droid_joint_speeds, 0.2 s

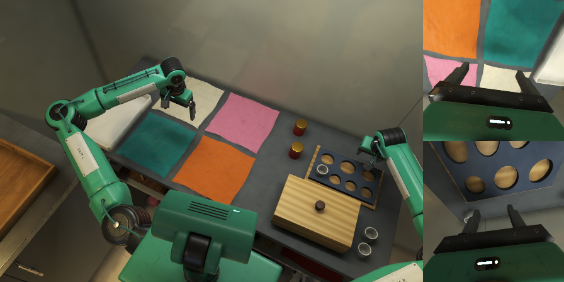R joints 95 44 -96 79 -96 73 -144, 755 -321 101, 31 1 -95, 0 100 1, 63. L joints 110 65 -98 105 101 -98 40, 544 384 187, 0 0 -100, 0 100 0, 110. Torso joints 523. Base. Camera -57 -93 1132, 48 27 -84, 48 -88 -1

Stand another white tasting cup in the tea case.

[-0.06, -0.10, 0.06, -0.64, 0.12, -0.04, -0.55, 0.43, 0.00, 0.00, 0.00, 0.00, 0.00, 0.00, 0.00, 0.00, 0.000, 0.000, 0.000, 0.00]
